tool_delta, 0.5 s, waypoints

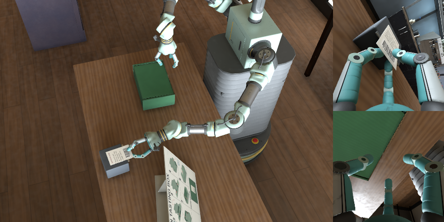R 23 1408 1406, 7 100 2, 97 -7 24, 66, tips 0 -41 146, 35 20 147, -35 20 146. L -157 1508 912, -90 21 -38, -19 -98 -9, 20, tips 0 17 147, 16 -9 146, -16 -9 146. Base. Camera 1586, 1 80 61, 100 -1 0

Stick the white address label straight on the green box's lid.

R500500500501500500501t500500500i500500500m500500500 L499499500500500500483t500490500i493505500m507505500 B499500501
